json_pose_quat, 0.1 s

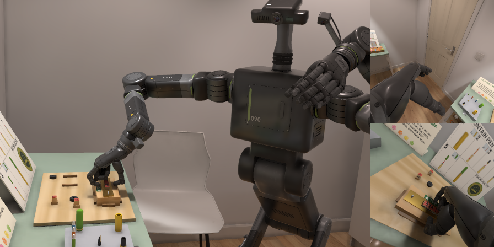R 430 -378 820, 0 0 -100, 77 -63 0, 26, tips 16 18 107, 16 76 108, 6 44 73, -10 41 63, -22 40 57. L 468 225 1211, 43 -60 -68, -86 -50 -10, 96, tips 15 12 123, 21 -106 124, 4 -106 125, -13 -107 122, -28 -104 102. Camera 1345 562 1320, -80 -56 -21, -59 81 7
{"right": {"position": [0.430, -0.378, 0.820], "rotation": [0.002, -0.904, -0.428, 0.000], "gripper": 0.026, "thumb": [0.016, 0.018, 0.107], "index": [0.016, 0.076, 0.108], "middle": [0.006, 0.044, 0.073], "ring": [-0.010, 0.041, 0.063], "little": [-0.022, 0.040, 0.057]}, "left": {"position": [0.468, 0.225, 1.211], "rotation": [0.159, 0.783, -0.475, 0.368], "gripper": 0.096, "thumb": [0.015, 0.012, 0.123], "index": [0.021, -0.106, 0.124], "middle": [0.004, -0.106, 0.125], "ring": [-0.013, -0.107, 0.122], "little": [-0.028, -0.104, 0.102]}}

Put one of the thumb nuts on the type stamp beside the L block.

{"right": {"position": [0.430, -0.378, 0.846], "index": [0.016, 0.075, 0.108], "ring": [-0.010, 0.041, 0.065], "little": [-0.022, 0.040, 0.058]}}
